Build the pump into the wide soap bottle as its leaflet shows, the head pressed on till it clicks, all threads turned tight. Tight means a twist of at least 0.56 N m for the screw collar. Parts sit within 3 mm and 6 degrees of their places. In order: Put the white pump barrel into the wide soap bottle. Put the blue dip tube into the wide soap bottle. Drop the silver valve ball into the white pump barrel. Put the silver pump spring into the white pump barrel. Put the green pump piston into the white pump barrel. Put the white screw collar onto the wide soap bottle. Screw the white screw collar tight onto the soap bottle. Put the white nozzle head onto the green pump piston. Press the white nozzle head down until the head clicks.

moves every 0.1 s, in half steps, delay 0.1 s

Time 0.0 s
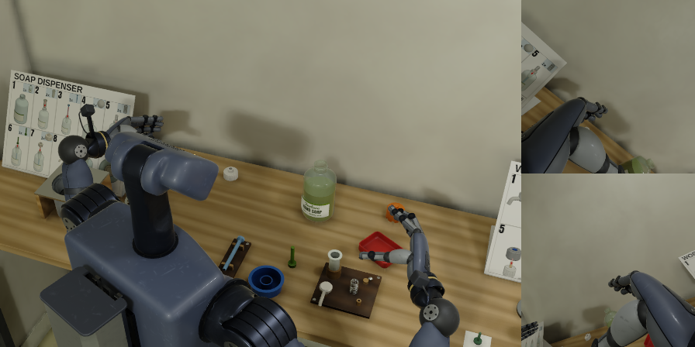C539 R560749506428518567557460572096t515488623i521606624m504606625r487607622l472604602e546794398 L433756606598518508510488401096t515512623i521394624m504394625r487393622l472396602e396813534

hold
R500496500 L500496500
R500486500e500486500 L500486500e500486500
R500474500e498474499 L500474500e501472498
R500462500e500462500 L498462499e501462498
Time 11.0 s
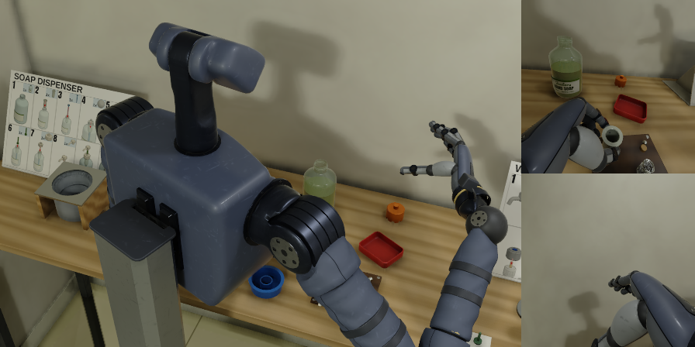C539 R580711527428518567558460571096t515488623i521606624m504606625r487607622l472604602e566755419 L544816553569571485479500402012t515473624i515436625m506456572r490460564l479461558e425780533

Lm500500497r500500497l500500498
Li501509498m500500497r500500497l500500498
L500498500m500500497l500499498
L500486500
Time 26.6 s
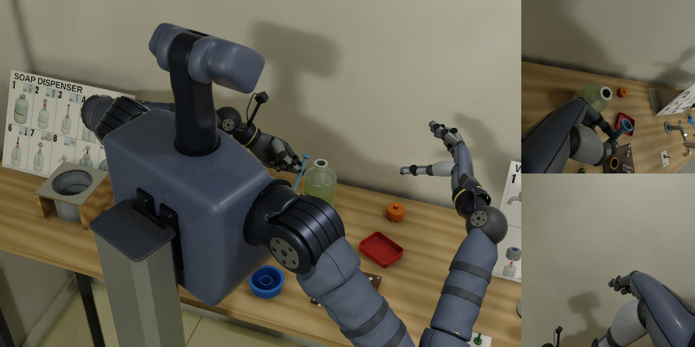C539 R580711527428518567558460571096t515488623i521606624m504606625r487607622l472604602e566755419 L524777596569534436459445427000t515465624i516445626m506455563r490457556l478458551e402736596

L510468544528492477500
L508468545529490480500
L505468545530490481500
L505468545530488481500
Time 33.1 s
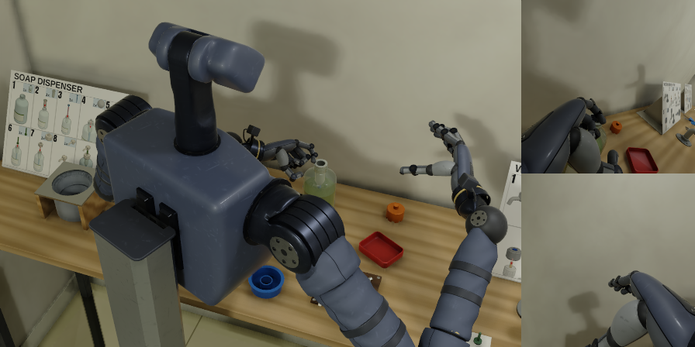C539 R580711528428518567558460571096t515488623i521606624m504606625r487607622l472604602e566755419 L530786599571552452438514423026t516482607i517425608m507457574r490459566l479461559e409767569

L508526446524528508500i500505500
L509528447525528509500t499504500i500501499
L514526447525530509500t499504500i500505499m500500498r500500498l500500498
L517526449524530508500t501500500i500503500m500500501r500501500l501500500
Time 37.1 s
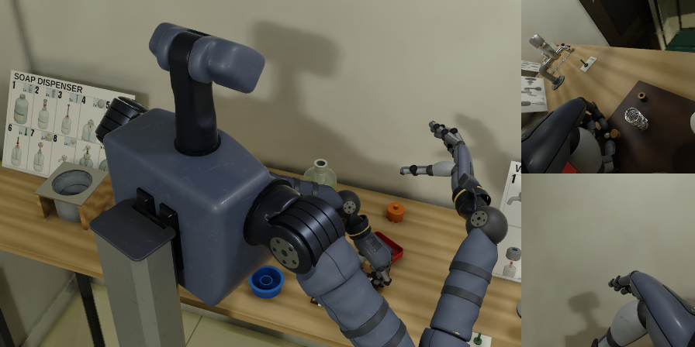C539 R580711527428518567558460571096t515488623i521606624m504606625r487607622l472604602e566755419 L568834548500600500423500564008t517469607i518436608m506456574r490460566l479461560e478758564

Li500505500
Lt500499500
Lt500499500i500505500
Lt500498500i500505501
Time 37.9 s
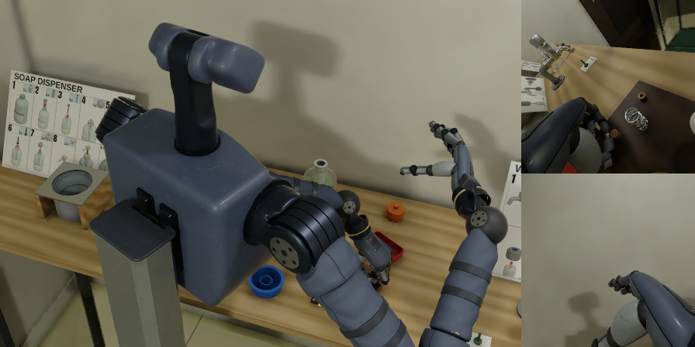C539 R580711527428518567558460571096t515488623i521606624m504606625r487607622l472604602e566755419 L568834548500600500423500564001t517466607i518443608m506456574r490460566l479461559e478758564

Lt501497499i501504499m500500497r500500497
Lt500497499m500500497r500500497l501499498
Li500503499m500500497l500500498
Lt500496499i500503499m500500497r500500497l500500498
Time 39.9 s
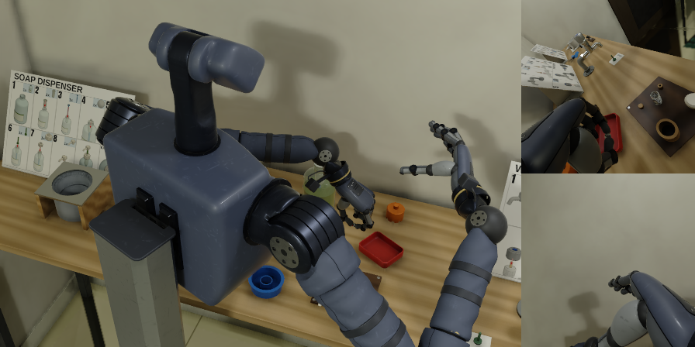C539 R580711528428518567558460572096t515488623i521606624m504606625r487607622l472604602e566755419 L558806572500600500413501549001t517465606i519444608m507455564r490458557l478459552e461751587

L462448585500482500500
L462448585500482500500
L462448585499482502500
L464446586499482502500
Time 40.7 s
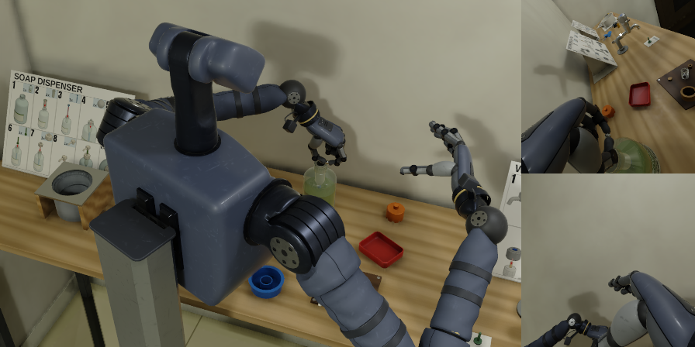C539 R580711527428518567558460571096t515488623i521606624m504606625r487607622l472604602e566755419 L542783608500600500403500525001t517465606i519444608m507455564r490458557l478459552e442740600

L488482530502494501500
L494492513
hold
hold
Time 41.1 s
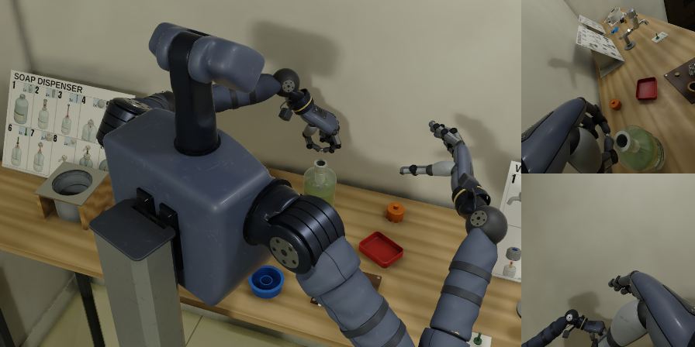C539 R580711528428518567558460571096t515488623i521606624m504606625r487607622l472604602e566755419 L539780614500600500402500521001t517465606i519444608m507455564r490458557l478459552e440737602

hold
L499512497
L500526496
L500534496
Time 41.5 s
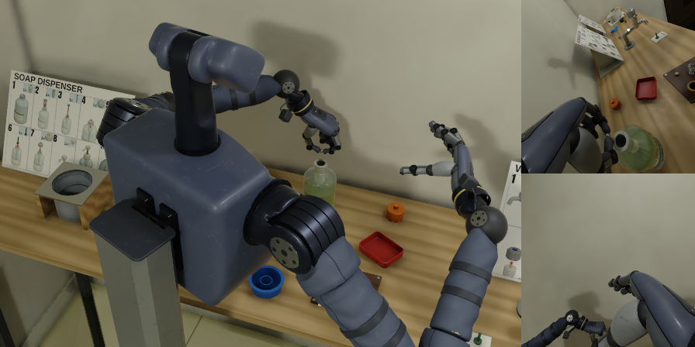C539 R580711527428518567558460571096t515488623i521606624m504606625r487607622l472604602e566755419 L539782614500600500402500521001t517465606i519444608m507455564r490458557l478459552e440738602

L501536498
L498528499
L498518499
L499508502
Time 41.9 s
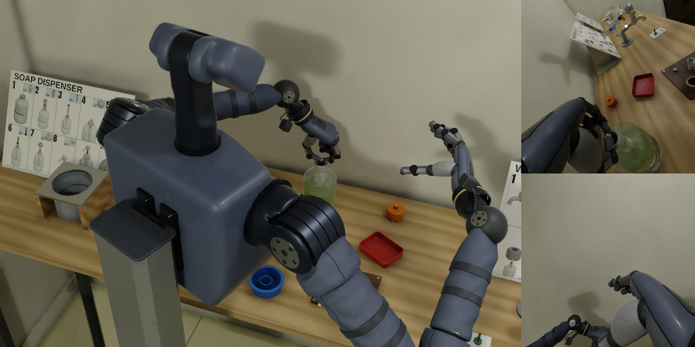C539 R580711528428518567558460571096t515488623i521606624m504606625r487607622l472604602e566755419 L539788613500600500402500521001t517465606i519444608m507455564r490458557l478459552e440740600

hold
L500500500
hold
Lt501497499i500503499r500499500
L500498500t500499500i500501500r500499500
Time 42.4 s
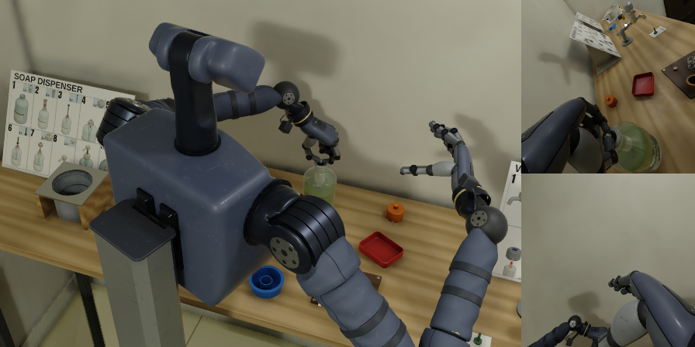C539 R580711527428518567558460571096t515488623i521606624m504606625r487607622l472604602e566755419 L539789613500600500402500521001t517465606i519444608m507455564r490458557l478459552e440741600

Lt500501500i500499500r500501500
L500496500t500502500i500498500r500501500
L500496500t500504501i500497499
L500490500t500505501i500496500
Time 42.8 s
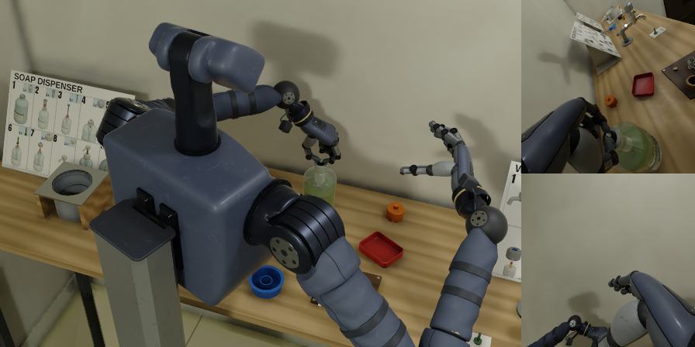C539 R580711528428518567558460571096t515488623i521606624m504606625r487607622l472604602e566755419 L539789613500600500402500521003t517467607i519442608m507455564r490459557l478459552e440741600

L498482499t500506501i499492500m500501504r500500502l500501503
L498468499t500503499m500500506r500499504
L500458500m500500506r500501505
L500462500m500500505r500500504l500500502
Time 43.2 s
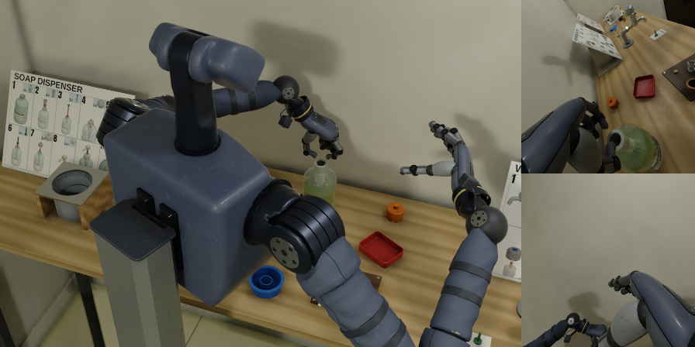C539 R580711528428518567558460572096t515488623i521606624m504606625r487607622l472604602e566755419 L539784613500600501402500521013t517473607i518434608m507456569r490459560l478460555e440739601

L500476500m500501504
L500488500r500500502l501500502
Lr500500502
Ll500500502
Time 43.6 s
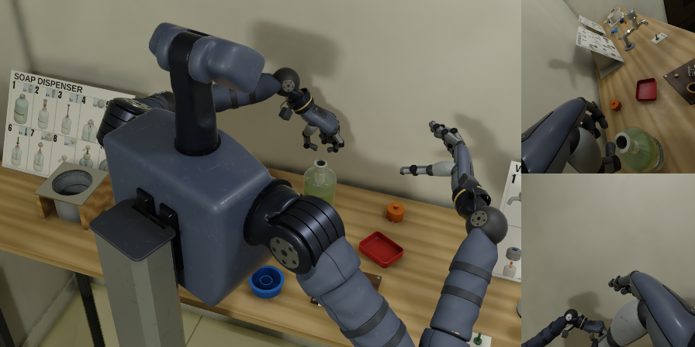C539 R580711527428518567558460571096t515488623i521606624m504606625r487607622l472604602e566755419 L539779613500600500402500521012t518472607i518434608m507457574r490459565l479460557e440737602

Lr500500501l500500502
Lr500501501
Lt500503504i498496506
Lt500513514i497484515
Lt501525517i498470516
Lt499532511i500468507
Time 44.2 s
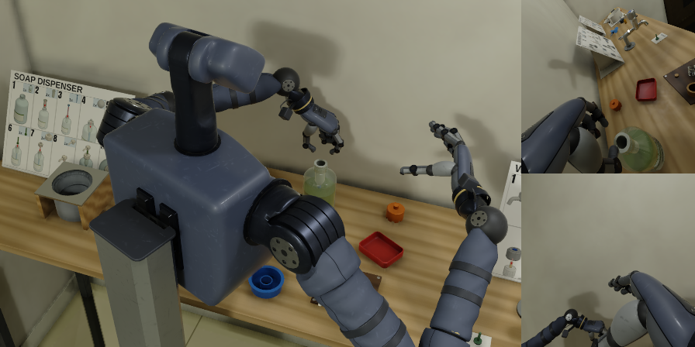C539 R580711527428518567558460571096t515488623i521606624m504606625r487607622l472604602e566755419 L539779613500600500402500521027t518481617i515422621m507457574r490460566l478460559e440737602

Lt498525503i501480500
hold
Lt498506499
hold
hold
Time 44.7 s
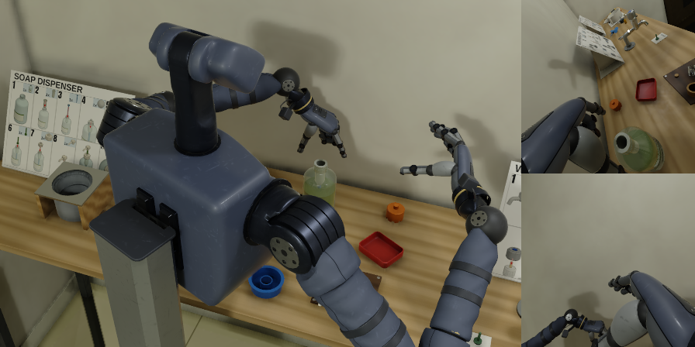C539 R580711527428518567558460571096t515488623i521606624m504606625r487607622l472604602e566755419 L539779613500600500402500521071t515512623i515395624m507457574r490460566l478460559e440737602

hold
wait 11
L501504491496496500500t500490501i500513501
L504512479492490497500t500487501i500517501
L505522461486482496500t500486501i500515501
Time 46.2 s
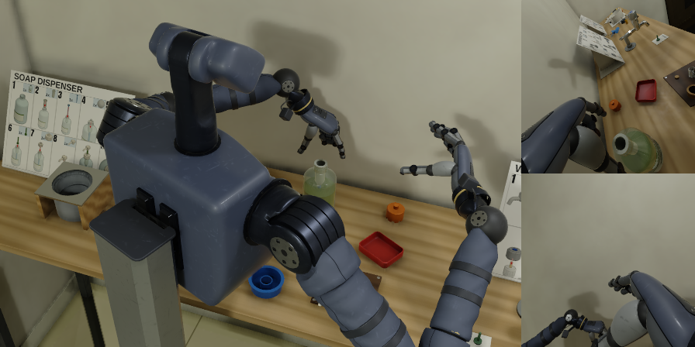C539 R580711528428518567558460572096t515488623i521606624m504606625r487607622l472604602e566755419 L539780612500600498402501519063t515508624i515404625m507457574r490460566l478460559e440738602

L506530445483476494500i499513500
L508534437479474492500i499513500
L508536434478472494500t500497498i500512500e480532478
L508536434478472494500t500491499i500505500
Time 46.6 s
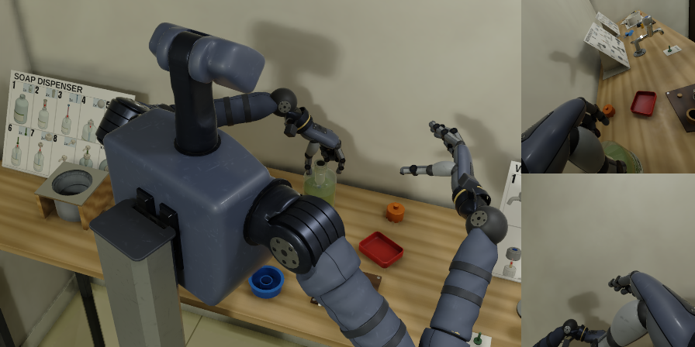C539 R580711527428518567558460572096t515488623i521606624m504606625r487607622l472604602e566755419 L541786600507599485400507501042t515496625i514422625m507457574r490460566l478460559e436744598

L508536434477472491500t500489500i500505500
L508538434477472491500t500488500
L508538434478472494500t500493500i500501500
L508536434478472494500t500497500i501505500m500500499r500500499
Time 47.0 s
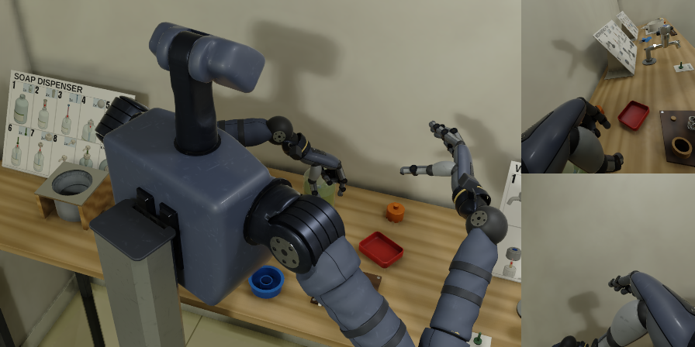C539 R580711528428518567558460572096t515488623i521606624m504606625r487607622l472604602e566755419 L544794585517594471403510478026t515483624i515427625m507457574r490460566l478460559e432752592

L508536434478472494500t500499500i500501500m500500501r500500501
L508538434478472494500t500496500r500500501
L509538433479472492500i500503500m499500500r500499500
L506538433479472492500i500499500m499500500r500500499l501501500
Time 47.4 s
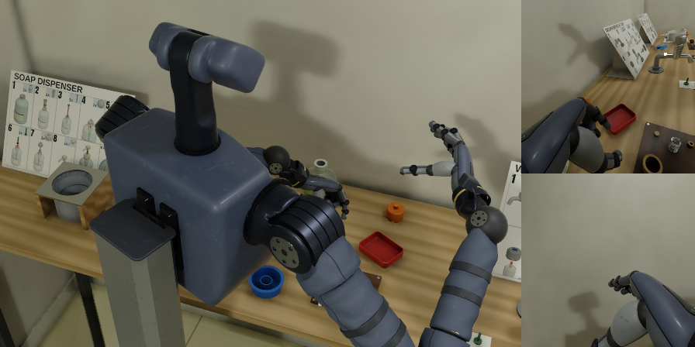C539 R580711528428518567558460572096t515488623i521606624m504606625r487607622l472604602e566755419 L546802570528588461410509457022t515480624i515429625m507457574r490460566l478460559e430763580

L506538433476472492500t500497500i500503500
L507538431478472494500t500499500i500499500
L508538434479472492500i500499500
L507534439481474493500r500500501
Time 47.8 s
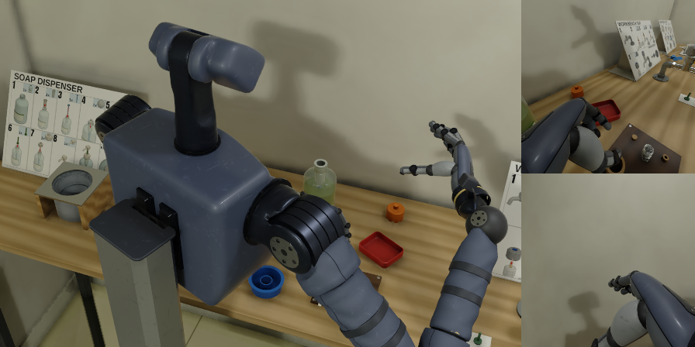C539 R580711528428518567558460572096t515488623i521606624m504606625r487607622l472604602e566755419 L548810555542578454422505438019t515477624i515430626m506457574r490460566l479461559e428774562

L506530445483478494500
L504522460488484497500
L500514477492490497500
L502506489
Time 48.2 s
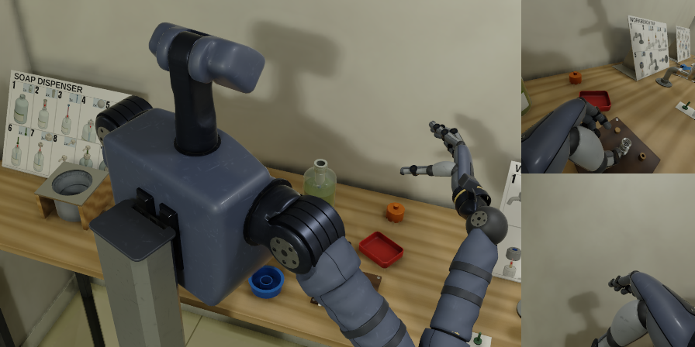C539 R580711527428518567558460571096t515488623i521606624m504606625r487607622l472604602e566755419 L549815545552571452432500427020t515477624i515429625m506457574r490460566l479461559e428779542

L499504497500498500500
hold
L500500500
hold
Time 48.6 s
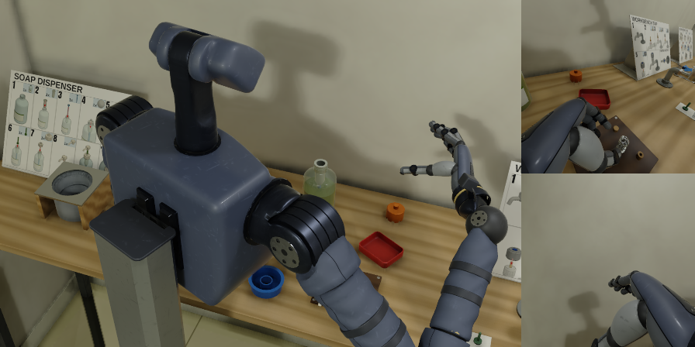C539 R580711527428518567558460572096t515488623i521606624m504606625r487607622l472604602e566755419 L549816544553571453433500426020t515477624i515429625m506457574r490460566l479461559e427780539

hold
L506508494
L515518488
L522528480
L524532477
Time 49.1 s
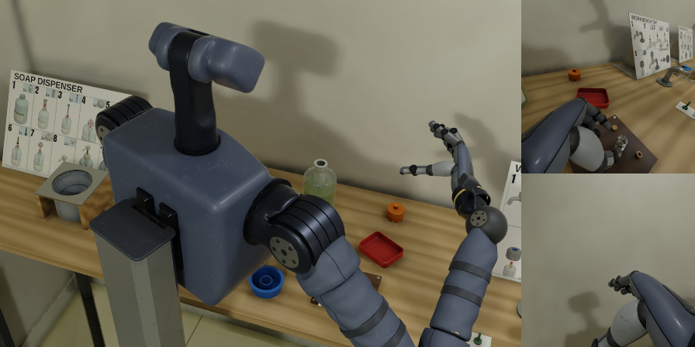C539 R580711528428518567558460572096t515488623i521606624m504606625r487607622l472604602e566755419 L551818543552571453433500426020t515477624i515429625m506457574r490460566l479461559e429780538

L519526481
L512516488
L506508494
hold
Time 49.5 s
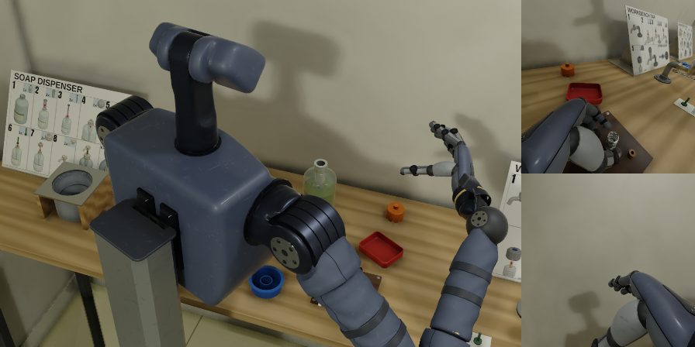C539 R580711527428518567558460571096t515488623i521606624m504606625r487607622l472604602e566755419 L555823539553571453433500426020t515477624i515429626m506457574r490460566l479461559e434780535

hold
hold
Lt500496500i500504500
Lt500495500i500505500
Li500505500
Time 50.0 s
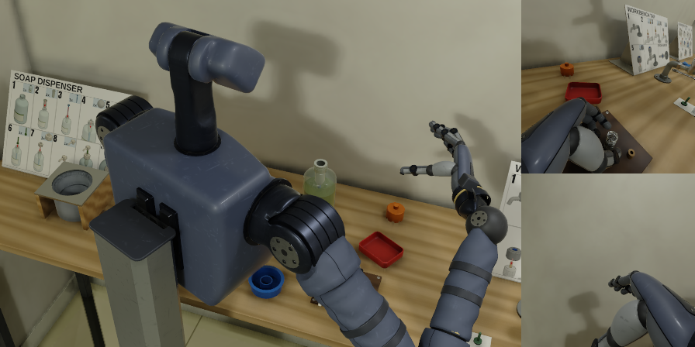C539 R580711527428518567558460571096t515488623i521606624m504606625r487607622l472604602e566755419 L555824539553571453433500426018t515477624i515429626m506457574r490460566l479461559e434780534

Lt500496500i500505500
Lt500496500i500505500
Lt500496500i500506500
Lt500496500i500506500
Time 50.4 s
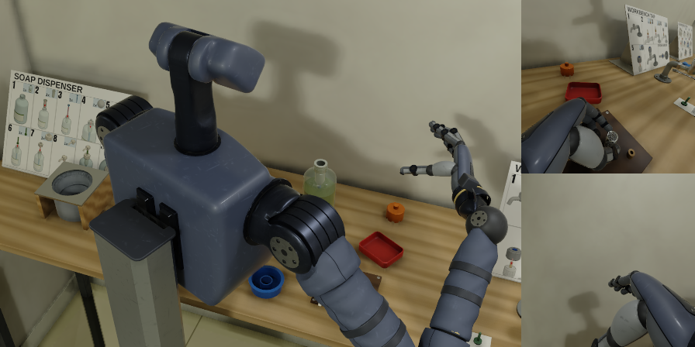C539 R580711527428518567558460571096t515488623i521606624m504606625r487607622l472604602e566755419 L555824539553571453433500426010t515471624i516436626m506457574r490460566l479461559e434780534

Lt500499499i500503499
Lt500495498i500506497m501500498r500500498l500499499
Lt500494498m501500497r500500497l500500497
Lt500492499i501505499m500500497r500500497
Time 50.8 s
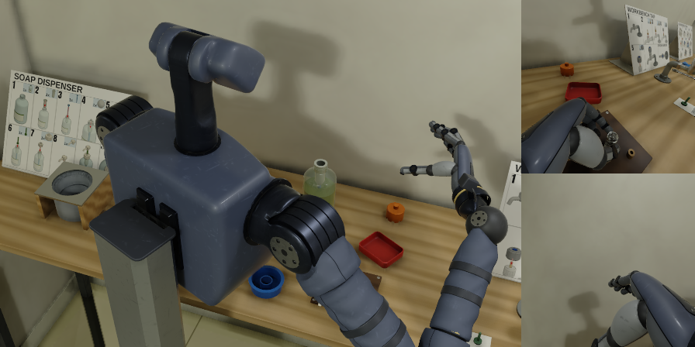C539 R580711527428518567558460571096t515488623i521606624m504606625r487607622l472604602e566755419 L555824539553571453433500426008t515470624i515439625m506457574r490460566l479461559e434780534

Lt500493499m500500497r500500497l500500497
Lm500500497r500500497
Li501507498m500500497l500499498
hold
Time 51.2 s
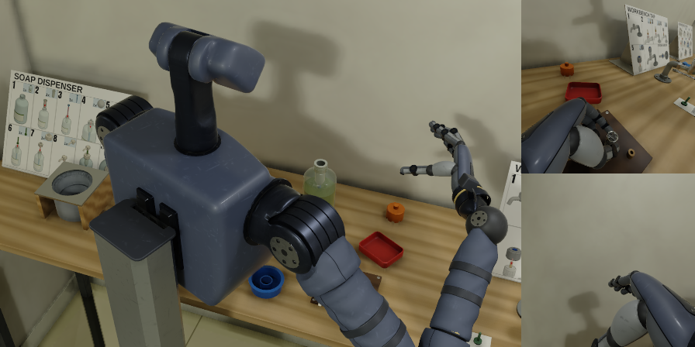C539 R580711527428518567558460571096t515488623i521606624m504606625r487607622l472604602e566755419 L555824539553571453433500426007t515469624i516438626m507457570r490460562l479461555e434780534

L500496500m500499498r500499498l500499499
L500484500
L499468502
L497448508500498500500
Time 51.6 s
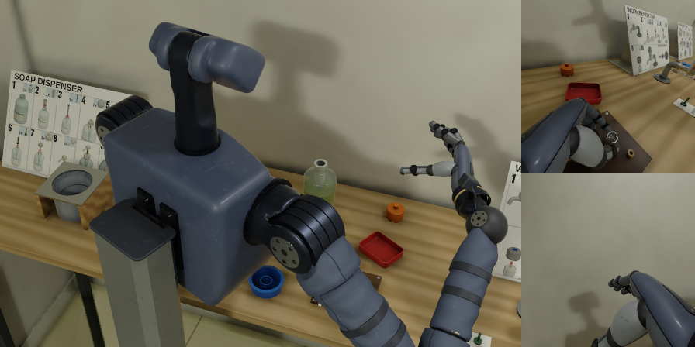C539 R580711527428518567558460571096t515488623i521606624m504606625r487607622l472604602e566755419 L555822539552571453433500426007t515469624i516439625m507456567r490459560l478460554e434780534

L493434519500494500500
L482436548500484500500e483500513
L471444574500474500500e472498537
L466448589500470500500e469494554
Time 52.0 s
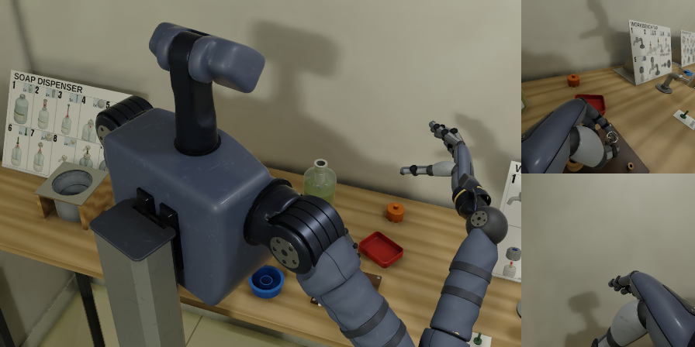C539 R580711527428517567558460571096t515488623i521606624m504606625r487607622l472604602e566755419 L554810544555571456438500422007t515469624i516439625m507456567r490459559l478460554e432780535

L467450592498468499500e476492546
L468452590500468500500e484496523
L467450588500468500500e492498505
L467450588500468500500e499500502
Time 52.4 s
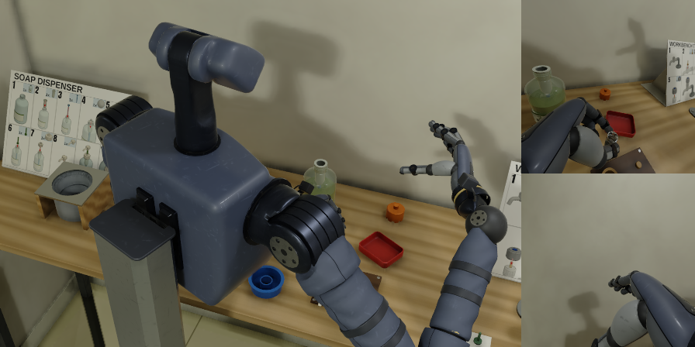C539 R580711528428518567558460572096t515488623i521606624m504606625r487607622l472604602e566755419 L546799564564571470458500409007t515469624i516439625m507456567r490459559l478460554e426779543

L467452588500468500500
L469452589500468500500
L468450590500468500500e511496523
L468450590502468501500e512494533
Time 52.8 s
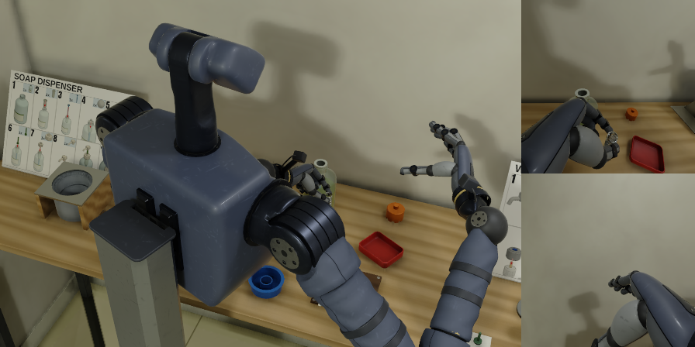C539 R580711527428518567558460571096t515488623i521606624m504606625r487607622l472604602e566755419 L539788584570571486481500402007t515469624i516439625m507456567r490459559l478460554e427779544

L469452589502470501500e513490541
L470456583500470500500e517490537
L474460573500474500500e520492529
L481470554500480500500
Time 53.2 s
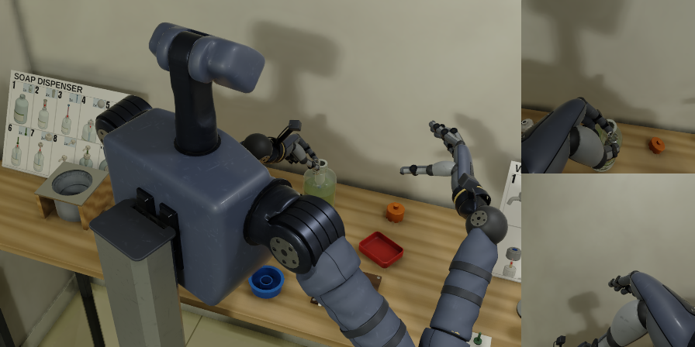C539 R580711528428518567558460571096t515488623i521606624m504606625r487607622l472604602e566755419 L533778604571571502504500400007t515469624i516439625m507456567r490459559l478460554e430777552

L489482533500488500500
L494492513
L498498503502498501500i501505499m500500499r499499499
hold
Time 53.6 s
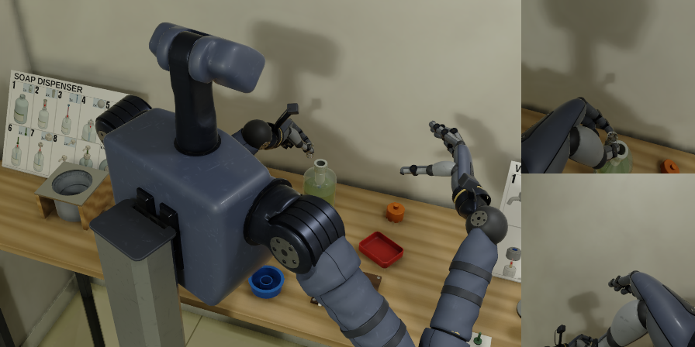C539 R580711528428518567558460571096t515488623i521606624m504606625r487607622l472604602e566755419 L530773612570570509514499401007t515469624i516439625m507456567r490459559l478460554e433777555

L500500500
L503500499
L515502502
L528506503
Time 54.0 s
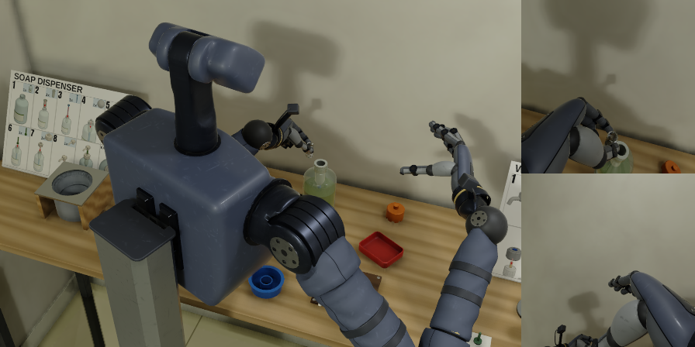C539 R580711527428518567558460571096t515488623i521606624m504606625r487607622l472604602e566755419 L530773612570571510514500401008t515469624i516438626m507455566r490459559l478460554e433777555

L536516503e518494516
L534526502499500497500e506492525
L520526503e498496515
L506524501
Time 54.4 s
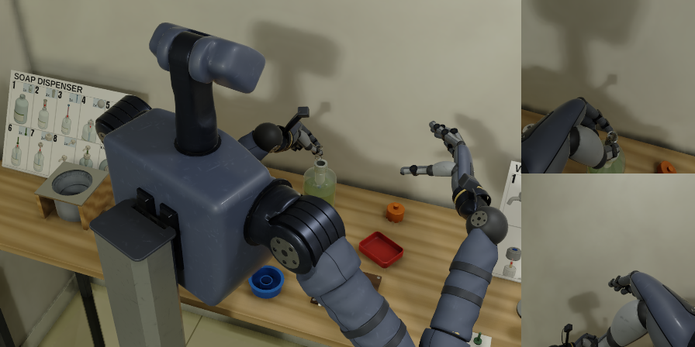C539 R580711527428518568558460571096t515488623i521606624m504606625r487607622l472604602e566755419 L537776613570570510514500401007t515469624i516438626m507455566r490459559l478460554e436776558

L498522499
L498524499t502494498i500506498
L500524500
L500524500
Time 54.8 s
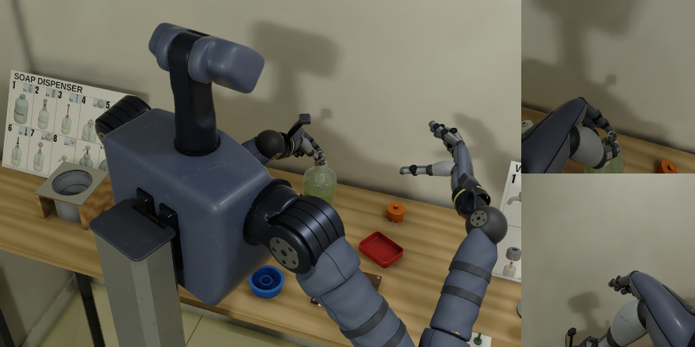C539 R580711527428518567558460571096t515488623i521606624m504606625r487607622l472604602e566755419 L537782613571570510514500401007t515469624i516438626m507455566r490459559l478460554e435776557

L500516500
hold
hold
Lt499494499
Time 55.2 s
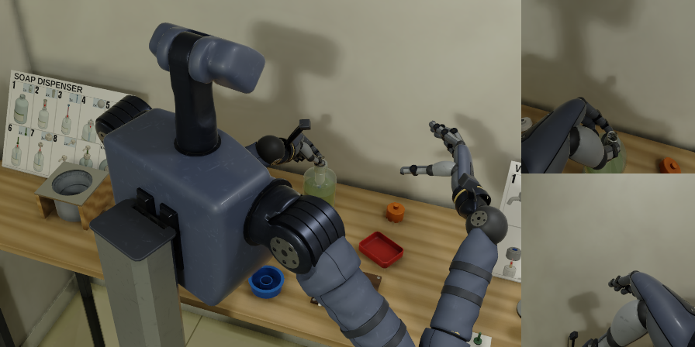C539 R580711528428518567558460572096t515488623i521606624m504606625r487607622l472604602e566755419 L538785613571570510514500401007t516469624i515439625m507455566r490459559l478460554e435777556

Lt499496499i500504499
Lt500498500i500501500
L500498500t501501500i500499500
L500496500t501502500i500498500
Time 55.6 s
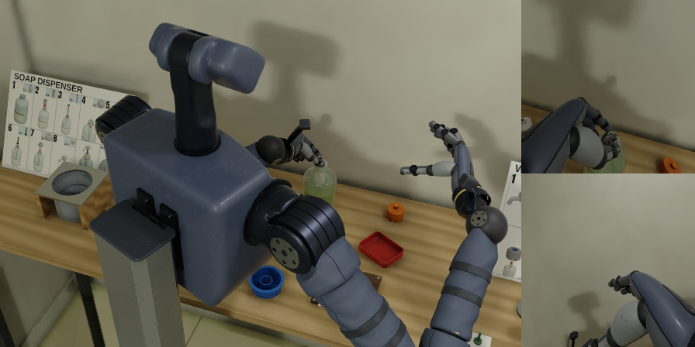C539 R580711527428518567558460571096t515488623i521606624m504606625r487607622l472604602e566755419 L538785613571570510514500401008t516470624i515438626m507455566r490459559l478460554e435777556

L498494499t501503500i500497500
L494486499t500504500i500496500
L486478496t499507500i499492500m500500502r500501503l500501502
L473478476501502503500i500493500r501502503l501501504e475500499
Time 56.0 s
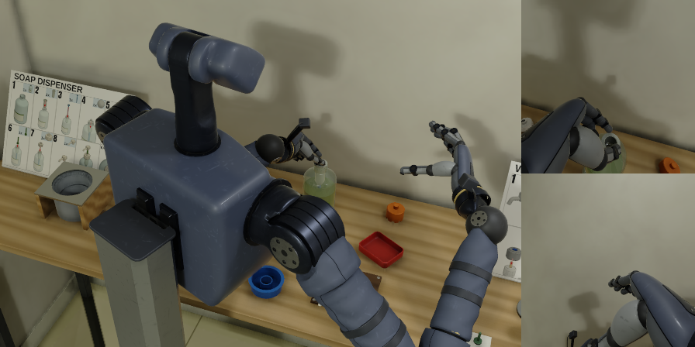C539 R580711527428518567558460571096t515488623i521606624m504606625r487607622l472604602e566755419 L537783613571570510514500401013t517473624i515435626m507455566r490459559l478460554e435776556

L460490454500504504500m500502505r501502503e456502487
L458518434500506504500t499501500r500501503l501501503e447506467
L460546424500508504500m500500505l500500502
L462558420500508507500r500500502
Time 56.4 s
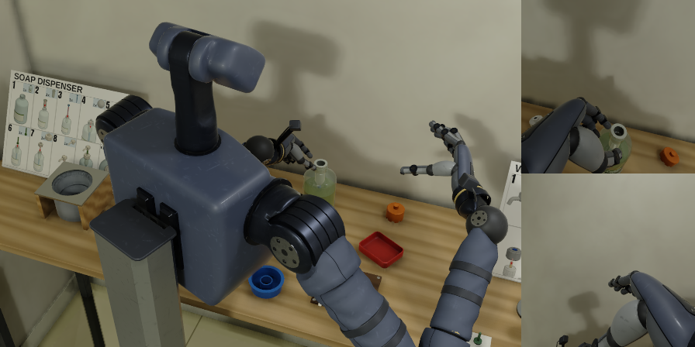C539 R580711528428518567558460572096t515488623i521606624m504606625r487607622l472604602e566755419 L530782604569572508511500401021t516478624i515428626m507457571r490461563l479461558e427777553

L464558421500508507500l500500501
L466560422500508504500r500499501e443498451
L464560421500508504500r500499501e443494455
L464560421499510506500r500499501e447490453
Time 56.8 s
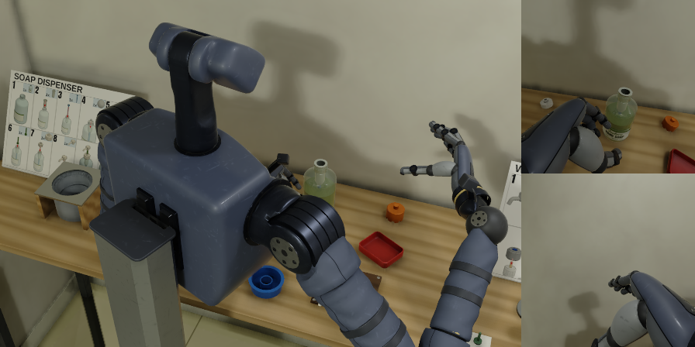C539 R580711527428518567558460572096t515488623i521606624m504606625r487607622l472604602e566755419 L522795587566575504506501400022t515478624i515428626m507456574r490461565l479461559e414778541

L464558421499510506500e452486452
L467554428499508506500e457486455
L472548435500506504500e466488460
L479534454501504503500e477490472
